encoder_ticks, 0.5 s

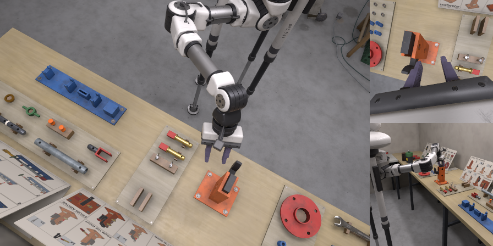R joints 63 100 -78 99 -92 77 33, 832 -98 231, 45 6 -89, 9 -100 -2, 42. Torso joints 660. Base. Camera 1072 -212 987, -41 0 -91, -19 98 8
2767,3185,1160,3173,1001,2919,2424,42,660,0,0,2048

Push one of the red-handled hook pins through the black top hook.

2895,3089,1182,3197,1078,2904,2060,42,660,0,0,2048
